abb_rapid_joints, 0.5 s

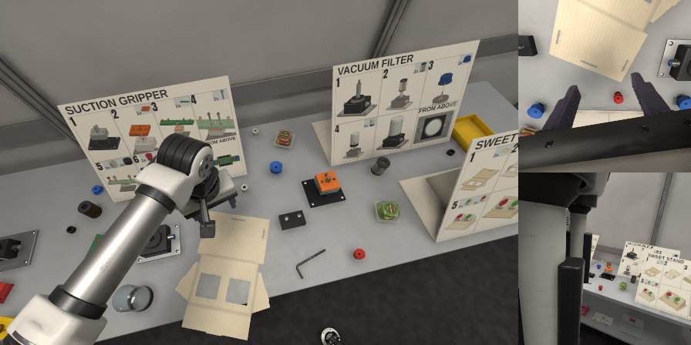R joints -56 109 85 116 71 85 -50, 665 -35 146, 0 -1 -100, 18 98 -1, 69. Torso joints 604. Base. Camera 445 -16 655, 41 -27 -87, -60 -80 -4
MoveAbsJ [-56.2,109.2,85.4,116.4,70.6,85.3,-50.1], vmax, fine, tool0;
g_MoveTo 69.5;
Set_torso [604.0];
Set_base [0.0,0.0,0.0];

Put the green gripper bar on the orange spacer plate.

MoveAbsJ [-66.9,108.5,87.0,107.1,71.0,87.2,-72.4], vmax, fine, tool0;
Set_base [-0.1,0.1,0.0];
